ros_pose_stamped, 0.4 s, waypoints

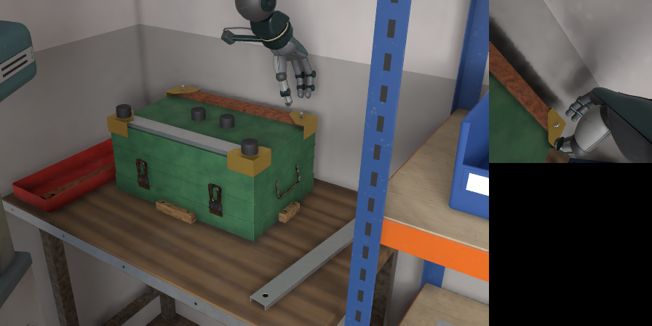R 503 -468 237, -14 -17 -98, 86 -50 -3, 44, tips 15 17 124, 21 76 126, 4 76 125. Base. Camera -583 -465 634, 88 9 -46, 9 -100 -1
pose: {position: {x: 0.5031, y: -0.4679, z: 0.2369}, orientation: {x: 0.861, y: 0.496, z: -0.101, w: 0.038}}
gripper: {position: 0.0442}
thumb: {thumb_x: 0.0146, thumb_y: 0.0172, thumb_z: 0.1244}
index: {index_x: 0.0213, index_y: 0.0763, index_z: 0.1256}
middle: {middle_x: 0.0036, middle_y: 0.0764, middle_z: 0.1253}
base: {forward: 0.0000, left: 0.0000, turn_left: 0.000}

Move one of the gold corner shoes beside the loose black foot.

pose: {position: {x: 0.5046, y: -0.4872, z: 0.2117}, orientation: {x: 0.855, y: 0.505, z: -0.111, w: 0.048}}
gripper: {position: 0.0448}
thumb: {thumb_x: 0.0147, thumb_y: 0.0163, thumb_z: 0.1244}
index: {index_x: 0.0212, index_y: 0.0761, index_z: 0.1256}
